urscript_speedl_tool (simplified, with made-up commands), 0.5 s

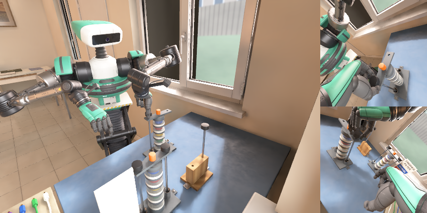R -262 368 586, 0 100 -1, 89 -1 -46, 49, tips 15 3 124, 15 90 125, 6 44 75, -10 40 66, -22 39 59. L -69 333 671, -1 100 0, 0 0 -100, 15, tips 15 -26 124, 16 -66 125, 6 -45 63, -10 -43 56, -22 -42 51. Base. Camera 583, -2 41 91, 100 5 0

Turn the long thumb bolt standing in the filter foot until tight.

right: speedl(in_tool([0.000, 0.000, 0.000, 0.00, 0.00, 0.00]), a=5)
right: rq_move(126)
right: set_thumb([0.000, 0.000, 0.000])
right: set_index([0.000, 0.000, 0.000])
right: set_middle([0.000, 0.000, 0.000])
right: set_ring([0.000, 0.000, 0.000])
right: set_little([0.000, 0.000, 0.000])
left: speedl(in_tool([0.000, -0.001, 0.001, 0.00, 0.00, -0.12]), a=5)
left: rq_move(202)
left: set_thumb([-0.005, 0.054, 0.016])
left: set_index([-0.008, -0.052, 0.017])
left: set_middle([0.000, 0.000, 0.000])
left: set_ring([0.000, 0.000, 0.000])
left: set_little([0.000, 0.000, 0.000])
set_base([0.000, 0.000, 0.000])
